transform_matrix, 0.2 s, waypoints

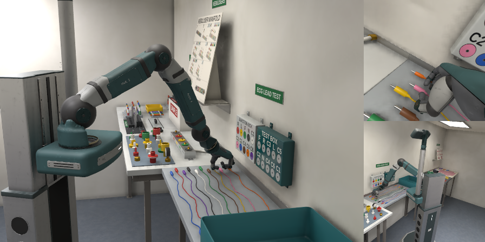R 484 451 9, -11 26 -96, 92 39 0, 11, tips 18 28 106, 18 65 108, 6 44 74. Base. Camera 652 -1091 575, -21 95 -22, 98 22 0
matrix: -0.377 0.919 -0.115 0.484 0.881 0.394 0.263 0.451 0.287 -0.002 -0.958 0.009; gripper: 0.011; thumb: 0.018 0.028 0.106; index: 0.018 0.065 0.108; middle: 0.006 0.044 0.074
base: 0.000 0.000 0.000

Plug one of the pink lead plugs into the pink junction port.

matrix: -0.379 0.918 -0.117 0.484 0.878 0.397 0.267 0.451 0.291 -0.001 -0.957 -0.001
